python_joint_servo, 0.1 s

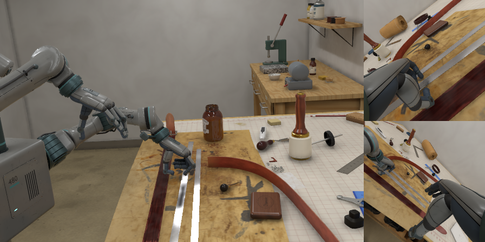R joints 146 33 85 96 83 100 -165, 432 0 264, 0 0 -100, 93 36 0, 93, tips 15 -10 122, 21 103 119, 4 105 123, -13 105 119, -28 101 98. L joints 127 79 68 118 -75 -85 78, 521 278 23, -1 -15 -99, -98 -18 3, 13, tips 17 -25 104, 17 -70 105, 7 -37 87, -9 -31 79, -18 -33 70. Torso joints 679. Camera 996 -878 581, -35 89 -28, 94 34 -8
right.servo_j([2.549, 0.568, 1.484, 1.674, 1.447, 1.750, -2.878])
right.gripper.move(0.093)
right.move_thumb(0.015, -0.010, 0.122)
right.move_index(0.021, 0.103, 0.119)
right.move_middle(0.004, 0.105, 0.123)
right.move_ring(-0.013, 0.105, 0.119)
right.move_little(-0.028, 0.101, 0.098)
left.servo_j([2.215, 1.387, 1.188, 2.067, -1.312, -1.476, 1.364])
left.gripper.move(0.013)
left.move_thumb(0.017, -0.025, 0.104)
left.move_index(0.017, -0.070, 0.105)
left.move_middle(0.007, -0.037, 0.087)
left.move_ring(-0.009, -0.031, 0.079)
left.move_little(-0.018, -0.033, 0.070)
torso.move(0.679)

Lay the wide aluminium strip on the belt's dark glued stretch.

right.servo_j([2.549, 0.567, 1.484, 1.673, 1.447, 1.750, -2.877])
left.servo_j([2.206, 1.403, 1.180, 2.066, -1.338, -1.450, 1.342])
left.move_thumb(0.017, -0.024, 0.104)
left.move_index(0.017, -0.070, 0.106)
left.move_little(-0.018, -0.033, 0.071)
